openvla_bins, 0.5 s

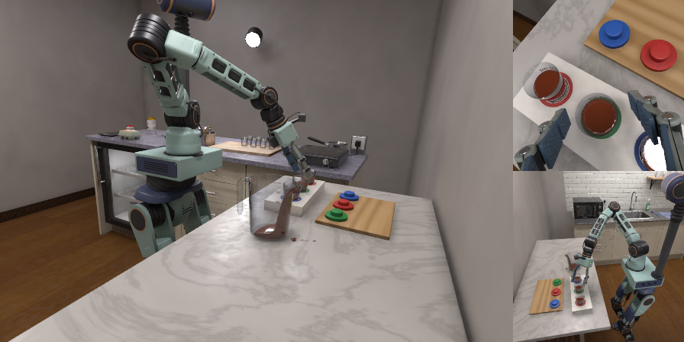R 155 -3 1001, 47 79 39, 34 25 -91, 81. Base. Camera 351, 4 -97 -25

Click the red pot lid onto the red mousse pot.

165 125 100 124 188 150 121 128 128 128
